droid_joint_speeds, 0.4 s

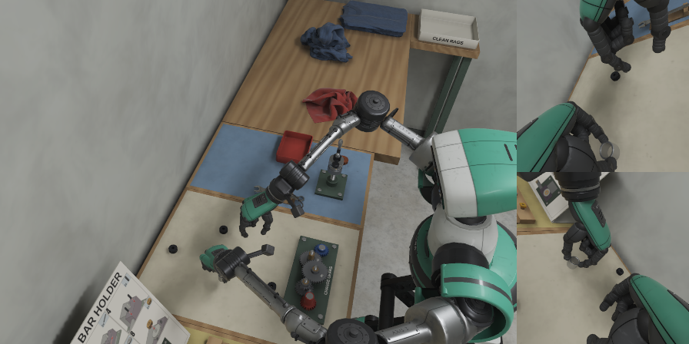R joints 116 27 -106 96 79 -54 48, 559 20 102, 0 -1 -100, 88 48 -1, 21, tips 15 22 124, 15 72 126, 7 43 74, -10 40 66, -21 39 59. L joints 113 43 -113 83 114 -43 -20, 614 145 54, 1 0 -100, -65 76 0, 10, tips 15 -29 124, 16 -63 125, 7 -45 63, -10 -42 56, -22 -42 51. Torso joints 225. Base. Camera 374 826 1142, 16 -70 -70, -96 -26 4

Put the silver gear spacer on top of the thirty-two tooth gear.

[-0.47, -0.17, 0.44, -1.29, 1.08, -0.07, -2.51, 0.78, 0.000, 0.000, 0.000, 0.000, 0.000, 0.000, 0.000, 0.000, 0.000, 0.000, 0.000, 0.000, 0.000, 0.000, 0.000, 0.67, 0.06, -0.41, 0.71, -0.53, 0.12, 1.41, 1.00, 0.000, 0.000, 0.000, 0.000, 0.000, 0.000, 0.000, 0.000, 0.000, 0.000, 0.000, 0.000, 0.000, 0.000, 0.000, -0.001, 0.000, 0.000, 0.000]
